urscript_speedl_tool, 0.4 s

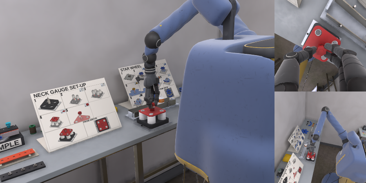R 52 508 1425, 0 100 0, 42 0 91, 22, tips 0 -22 176, 15 23 178, -15 22 177. Base. Camera 629, -2 29 96, 100 6 0

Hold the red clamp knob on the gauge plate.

speedl(in_tool([0.005, 0.001, 0.000, -0.01, 0.01, 1.84]), a=5)
rq_move(243)
set_thumb([0.000, 0.000, 0.000])
set_index([0.000, 0.000, 0.000])
set_middle([0.000, 0.000, 0.000])
set_base([0.000, 0.000, 0.000])
